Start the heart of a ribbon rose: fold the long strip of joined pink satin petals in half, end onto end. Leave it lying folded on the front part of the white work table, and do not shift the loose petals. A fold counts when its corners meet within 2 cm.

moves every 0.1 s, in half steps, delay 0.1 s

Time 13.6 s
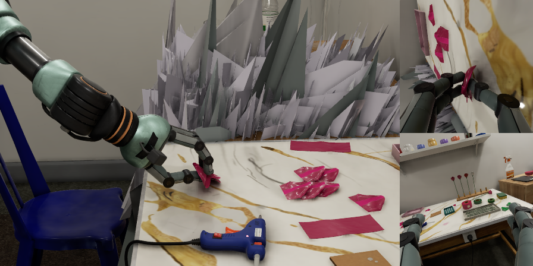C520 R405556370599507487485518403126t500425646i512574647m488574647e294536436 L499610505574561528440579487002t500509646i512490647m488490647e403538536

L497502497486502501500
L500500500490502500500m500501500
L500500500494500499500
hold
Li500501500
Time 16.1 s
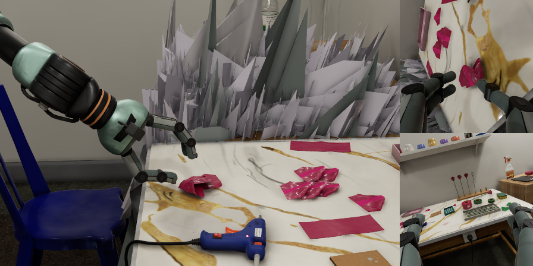C520 R405556370599507487486518403126t500425646i512574647m488574647e294536436 L489605504574565518443574464033t500526646i512476647m488475647e393539545

L458454518472476492500t500506500i500493500m500493500
L463458518474476493500
L471468516477480493500
L482476510482484494500
L492488506
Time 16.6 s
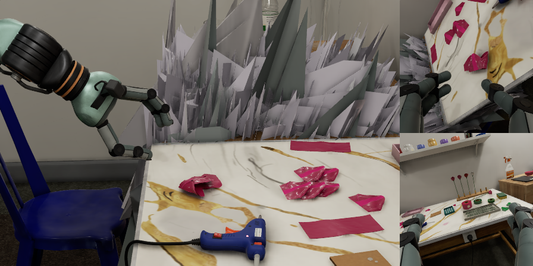C520 R405556370599507487485518403126t500425646i512574647m488574647e294536436 L480595508574565518458565437047t500532646i512468647m488468647e382538552

hold
L500498503500500500500
L498498501
L500500500t500495500i500505500m500505500
L513512494500510500500i500506500
L528526487498522501500m500505500
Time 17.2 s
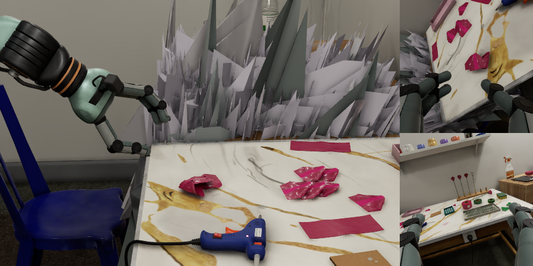C520 R405556370599507487485518403126t500425646i512574647m488574647e294536436 L479594508574565518459564435043t500530646i512470647m488470647e381538552

L536532484498528501500t500495498i500503499m500503499
L537532482498528501500t500499500m500502500
L535532482498528501500
L535532482498526501500t500501500
L528532487498516501500
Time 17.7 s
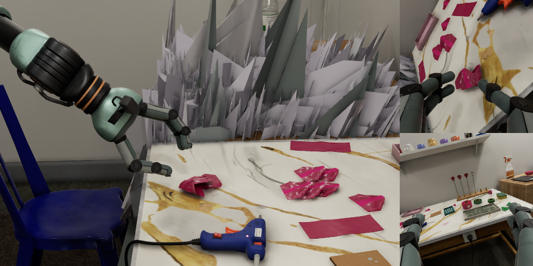C520 R405556370599507487485518403126t500425646i512574647m488574647e294536436 L489603503575566499444563447036t500527646i512474646m488474647e390538555

L521530491498506501500
L513526497
L507520502
L502512506
L502504506t500497500i500503500m500503499
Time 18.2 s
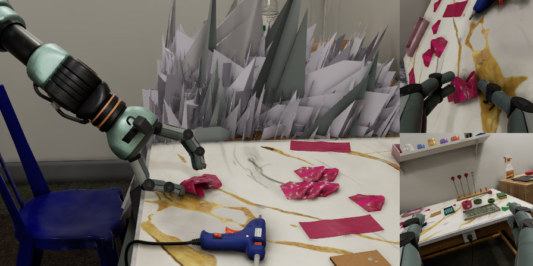C520 R405556370599507487485518403126t500425646i512574647m488574647e294536436 L494611501575566495441563449035t500527645i512474646m488474647e396538553

L500502503i500501500
L497502500i500502500m500503500
L497502500t500496500i500504500m500504500
L497502500t500496500m500504500
L497504503t500496500i500504500m500504500
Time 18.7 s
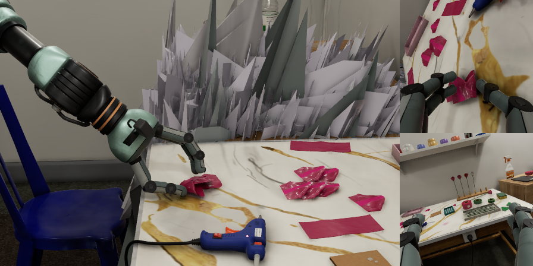C520 R405556370599507487485518403126t500425646i512574647m488574647e294536436 L494612502575566495441563449027t500523645i512478646m488478646e397538552

Lt500496500i500504500m500504500
L498502501t500496500i500504500m500504500
L498502501t500496500i500504500m500504500
L498502501t500496500i500504500m500504500
Li500504500
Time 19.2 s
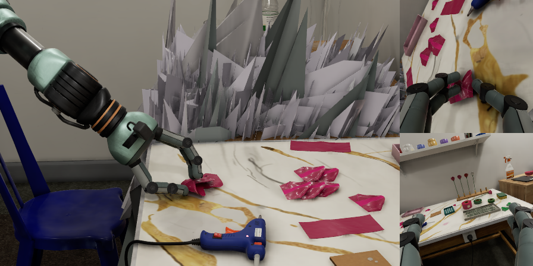C520 R405556370599507487485518403126t500425646i512574647m488574647e294536436 L494613502575566495441563449015t500517645i512484646m488484646e397538552

Li500501500m500501500
Lt500495498i500503499m500504499
Lt500495498i500503499
hold
L497500500
Lt500499500i500501500m500501500
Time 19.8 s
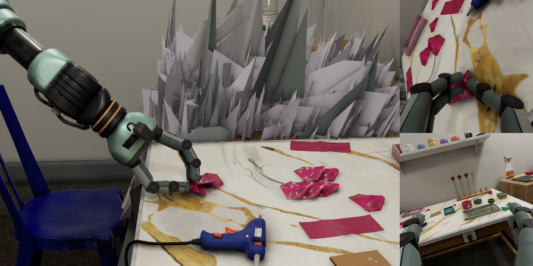C520 R405556370599507487485518403126t500425646i512574647m488574647e294536436 L494613502575566495441563449005t500510644i512488645m488489646e397538552

Lt500499500m500501500
Lt500499500i500501500m500501500
Lt500499500i500501500m500501500
Lt500499500m500501500
L498496501i500501500
L500486503493496501500t500501500i500499500m500499500
L500478503486492501500t500506502i500496501m500496501
L499480498482492500500t500511502i500492501m500491501
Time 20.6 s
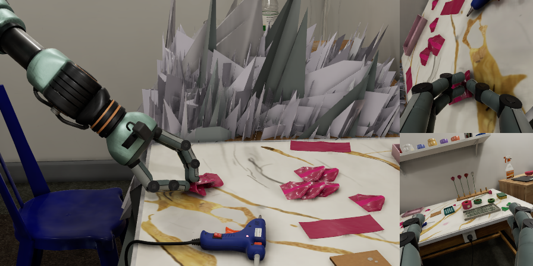C520 R405556370599507487485518403126t500425646i512574647m488574647e294536436 L493612502575566495441562447001t500509643i512490645m488490645e396538552

L496488495483492498500t500508502i500495501m500494501
L495496494489494499500t500510501i500491501m500491501
L494502492t500504500i500496500m500496500
L495506494t500506500i500493500m500493500
L496510498t500504500
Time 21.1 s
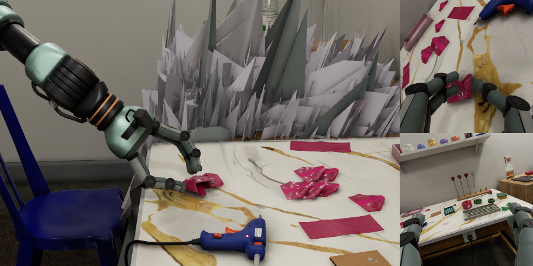C520 R405556370599507487485518403126t500425646i512574647m488574647e294536436 L493610500575565491445555437024t500521646i512480647m488480647e395538554

L498508501
L498506501t500499500i500501500m500501500
L501504502
L503504503t500496500i500504500m500504500
L502504506t500498500i500501500m500502500
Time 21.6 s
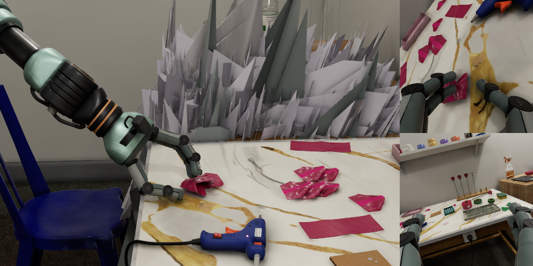C520 R405556370599507487485518403126t500425646i512574647m488574647e294536436 L492612500575565491445555437029t500523646i512477646m488477647e395538552

L504504507t500495499i500503499m500504499
Lt500495499i500504499m500504499
L502502506t500497499
L504502505t500497499i500503499m500503499
L503502503i500502500m500502500
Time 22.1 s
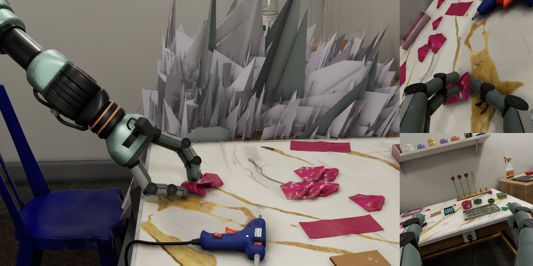C520 R405556370599507487485518403126t500425646i512574647m488574647e294536436 L493613501575565491445555437017t500517644i512482646m488482646e396538552

L503500503i500502500m500502500
L501500504t500499500m500502500
Lt500499500i500502500
L500500503t500498500m500502500
hold
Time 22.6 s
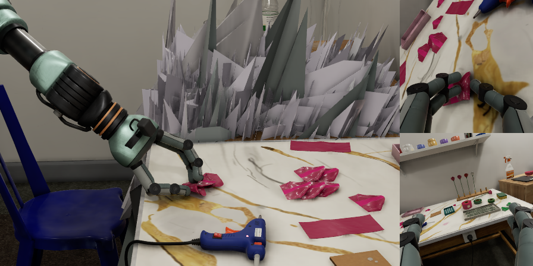C520 R405556370599507487485518403126t500425646i512574647m488574647e294536436 L494614501575565491445555437011t500513644i512485645m488485646e397538553

hold
hold
L500496503487496503500i500501500
L500494503474492506500
L501492504468490505500
L500492503470490504500m500501500
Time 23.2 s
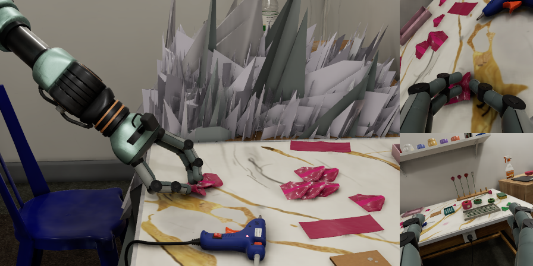C520 R405556370599507487485518403126t500425646i512574647m488574647e294536436 L494613502574566486446546429009t500513644i512486645m488486646e398538555

L498494504471492503500
L500494503473492501500
L500496503479494499500t500499500i500501500
L498498501486496499500m500501500
L498498501t500501502i500500501m500501501
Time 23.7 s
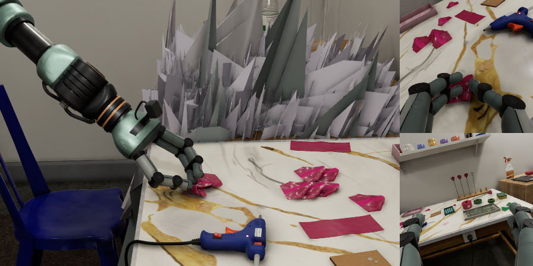C520 R405556370599507487485518403126t500425646i512574647m488574647e294536436 L494612502574563477451527417008t500512644i512486645m488487646e398536560

Lt500502501i500499501m500499501
Lt500498500i500502500m500502500
Lt500500501i500499500m500501500
L498498501498500501500t500499500i500501500
L497498500493498504500t500501500i500499500m500499500
L497498497488496507500t500504500i500498500m500497500
L498498494492494506500t500508500i500494500m500493500
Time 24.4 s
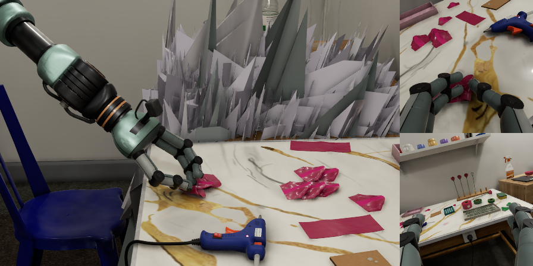C520 R405556370599507487485518403126t500425646i512574647m488574647e294536436 L494612502573563475452522415008t500513645i512486646m488488646e398536561

L498498494500492503500t500506501i500496501m500495501
L496500493506492501500t500507500i500494500m500493500
L496502493509492498500i500496500m500495500
L498502494512492496500t500505500i500495500m500495500
L499502496513492497500t500502500
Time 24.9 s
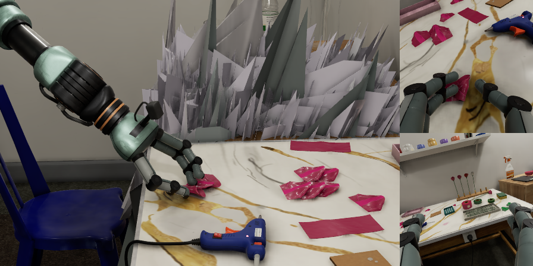C520 R405556370599507487485518403126t500425646i512574647m488574647e294536436 L494613500574564481457523413026t500522645i512479646m488479646e398537557

L497502497512494498500i500498500
L499500498510496497500m500501500
L501498502509498498500t500497499i500503499m500503499
L501498504510498500500t500497500i500503500m500503500
L502498506511498501500t500496500i500504500m500504500
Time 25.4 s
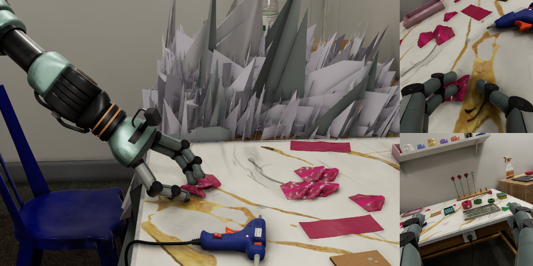C520 R405556370599507487485518403126t500425646i512574647m488574647e294536436 L494613499576564491462533414027t500523645i512478646m488479646e397538551

L501500504511498501500t500497501i500504501m500504501
L501500504513498500500t500496500i500504500m500504500
L501498504516496497500t500496500i500505500m500505500
L501498504516496495500t500498500i500502500m500501500
L501498502515496493500t500497499i500502499m500503499
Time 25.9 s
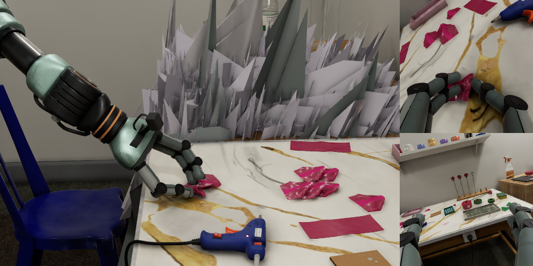C520 R405556370599507487485518403126t500425646i512574647m488574647e294536436 L495613501577564501464544418015t500517645i512484646m488485647e398539548

L500498503509498495500t500494498i500505498m500506498
L498498504t500491497i500507498m500507498
L499496506493502504500
L501496504485502507500i500504499m500504499
L500496503t500497499i500503499m500504499
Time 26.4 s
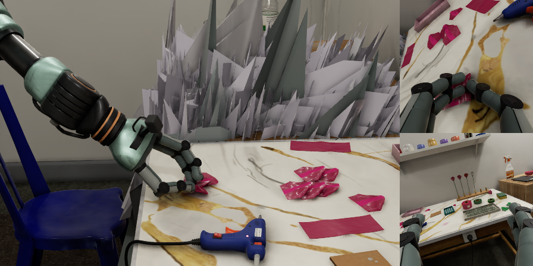C520 R405556370599507487485518403126t500425646i512574647m488574647e294536436 L495613501577564502465546418000t500508642i512491644m488491645e397539546

L500496500496502501500i500502500
Lt500498500i500502500
L498498501500500500500
Lt500501501i500500501m500500501
Lt500502501i500498501m500499501
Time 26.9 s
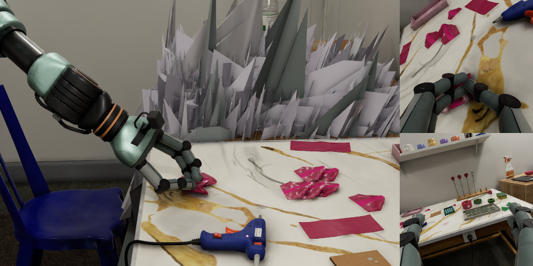C520 R405556370599507487485518403126t500425646i512574647m488574647e294536436 L495613501576565500464543417000t500506642i512493644m488494644e398538548

Lt500503502i500498501
L498492501t500504502i500497501m500497501
L498486501t500506502i500495501m500494501
L495478504t500510501i500491501m500490501
L489472506t500506501i500495501m500493501
L481468508t500508501i500492501m500491501
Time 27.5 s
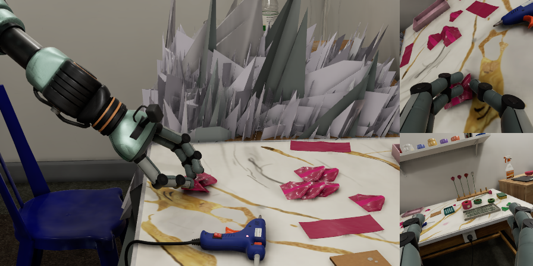C520 R405556370599507487485518403126t500425646i512574647m488574647e294536436 L494610501576565500464543417012t500515645i512486646m488487646e397538550

L475464510t500505500i500495500m500495500
L469464512t500507500i500493500m500493500
L465468513t500503500i500497500m500497500
L462472513t500506500i500493500m500493500
L465476513t500504500i500496500m500496500
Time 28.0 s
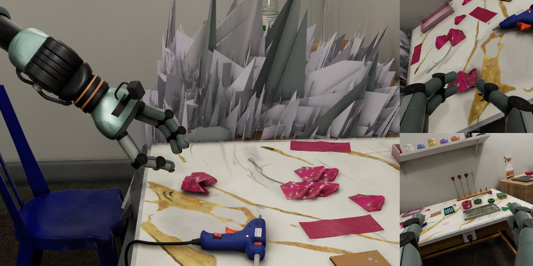C520 R405556370599507487485518403126t500425646i512574647m488574647e294536436 L487601504576565500464543417027t500523645i512478647m488478646e389538556

L473482511t500506500i500494500m500494500
L479490509i500496500
Lm500497500
L497498503
hold
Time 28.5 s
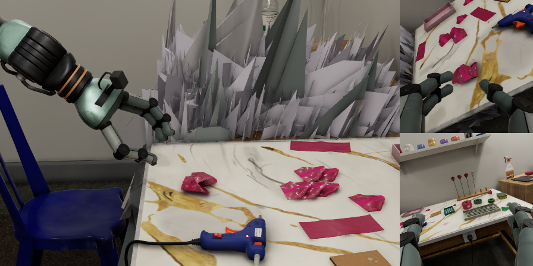C520 R405556370599507487485518403126t500425646i512574647m488574647e294536436 L482598506576565500464543417041t500530646i512472647m488471647e383536560

L498498501
hold
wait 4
L513510507493490498500t500491500i500508500m500508500
L530520514486480496500t500488500i500512500m500512500
L540526517484476493500t500492500i500508500m500508500
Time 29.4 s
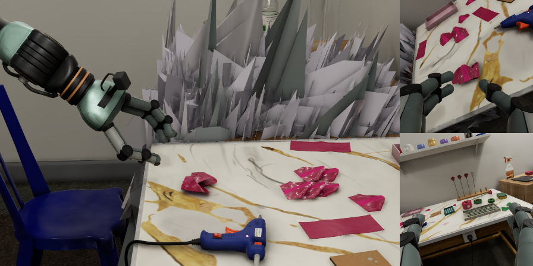C520 R405556370599507487485518403126t500425646i512574647m488574647e294536436 L483600507577564502468540414033t500525646i512475647m488475647e384537559

L540526517484476493500t500493498i500506499m500505499
L538524515482476494500t500497500i500503500m500503500
L535524515483478495500t500493498i500505499m500505499
L526526507490486498500t500486494i500511496m500512496
L518526500t500499500i500502500m500502500
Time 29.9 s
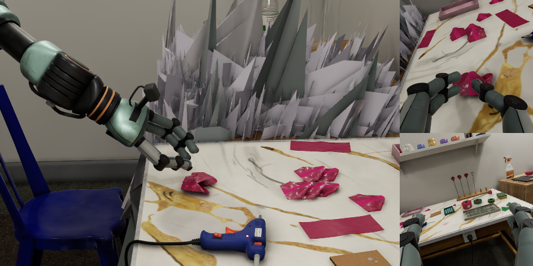C520 R405556370599507487485518403126t500425646i512574647m488574647e294536436 L494607511579561509489528405012t500514644i512485646m488484646e394538555

L507524496t500506503i500497502m500498502
L502520499i500495502m500495502
L498514501
L498510501
L496504501500504500500
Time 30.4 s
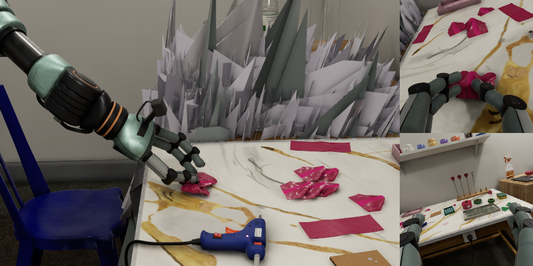C520 R405556370599507487485518403126t500425646i512574647m488574647e294536436 L496613510579561509490527404015t500517646i512484646m488484646e397538551

L488500502500508500500
L483498504500516500500
L477498503500522500500
L473498504500526500500
L468498502500528500500
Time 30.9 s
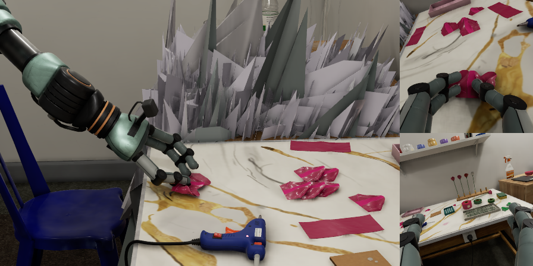C520 R405556370599507487485518403126t500425646i512574647m488574647e294536436 L492613510579561499478528406015t500517646i512484646m488484646e394538555

L467498504500530500500
L468498505499530498500
L468500505499530498500
L468500502500530500500
L471498503500528500500
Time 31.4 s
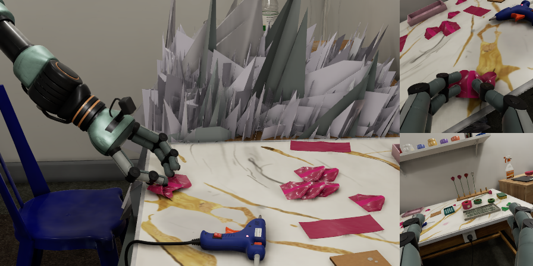C520 R405556370599507487485518403126t500425646i512574647m488574647e294536436 L483613511577560478454528416016t500517646i512484646m488484646e389535567

L473498501500526500500
L478498502500522500500
L484498503500516500500
L490498503500510500500
L494498502
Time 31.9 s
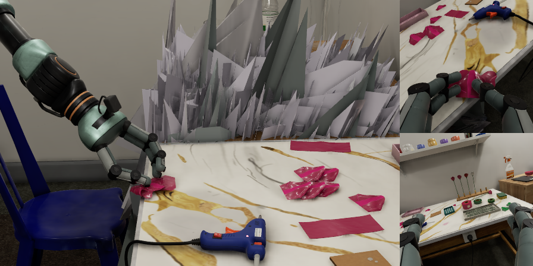C520 R405556370599507487485518403126t500425646i512574647m488574647e295536436 L478613511571561464438528427016t500517646i512484646m488484646e388532574

hold
hold
hold
L498492501
L496484501500502500500t500502500i500498500m500498500
L481480508513508497500
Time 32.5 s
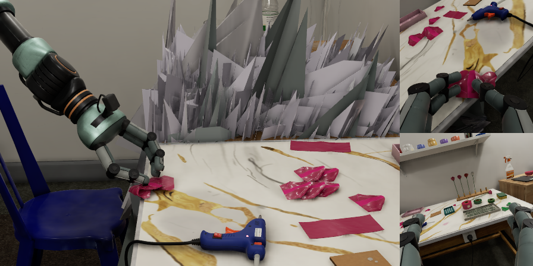C520 R405556370599507487485518403126t500425646i512574647m488574647e295536436 L477612510570561463437528427016t500517646i512484646m488484646e388531575

L468480511526514494500t500504500i500496500m500496500
L473482499532514495500
L486484483533514493500t500504500i500496500m500496500
L494488474535514492500t500504500i500496500m500496500
L494492477534512491500i500496500m500496500
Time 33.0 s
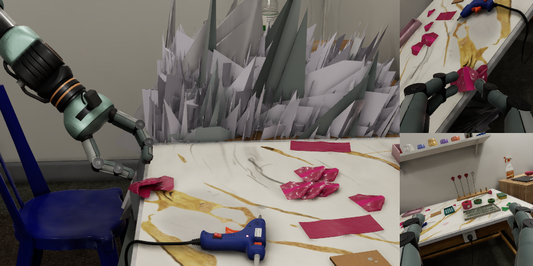C520 R405556371599507487485518403126t500425646i512574647m488574647e295536436 L472608510569566470432547444026t500522646i512479646m488479646e383530576

L492496481531508490500t500503500i500496500m500496500
L492498484528504490500t500503500i500497500m500497500
L493498488524500491500
L495500494519494492500
L497500497i500499500m500499500
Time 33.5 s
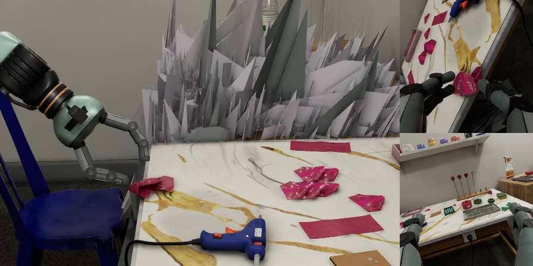C520 R405556370599507487485518403126t500425646i512574647m488574647e295536436 L471607505574566484434565462034t500527646i512475647m488475646e377534565

hold
L500500503500500500500
hold
Lt500499500i500501500m500501500
L497502500498504491500
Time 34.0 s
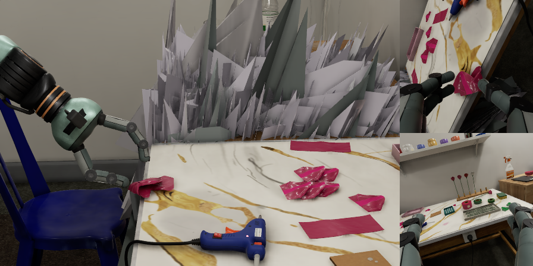C520 R405556370599507487485518403126t500425646i512574647m488574647e295536436 L471608505575565488436567463035t500527646i512474647m488474646e376535562

L496506498497510484500i500501500m500500501
L490510498495514481500t500495499i500503500m500503500
L490512498494516479500t500499500i500502500m500502500
L490514498492518481500
L492512499492518484500t500501500
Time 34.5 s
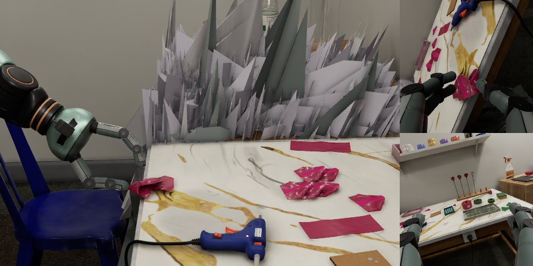C520 R405556370599507487485518403126t500425646i512574647m488574647e295536436 L469610504582553477443575466030t500524645i512477646m488476647e375534563

L493512501490518488500
L496514501488518492500
L498514501487516493500
L503512503486516496500
L504510505486514499500
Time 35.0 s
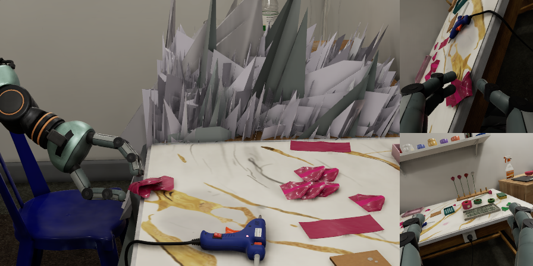C520 R405556370599507487485518403126t500425646i512574647m488574647e295536436 L468614503581542460445577468031t500525645i512477646m488476647e378534565

L506508508484514500500
L506506508484514503500
L506506508485512504500
L504506505488508504500
L501506504489506506500t500498500i500501500m500502500
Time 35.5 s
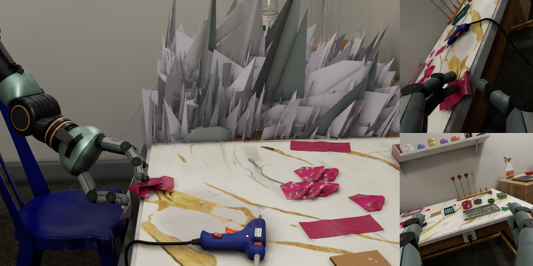C520 R405556370599507487485518403126t500425646i512574647m488574647e295536436 L470616505575537445439571465031t500525645i512477646m488476647e385534567

L500500503492502506500t500497499i500502499m500502499
L503494503495500504500t500499500i500501500m500501500
L503492503498500504500t500498500i500501500m500502500
L503494503498500504500t500495499i500503499m500504499
Lt500500501i500501500m500501500
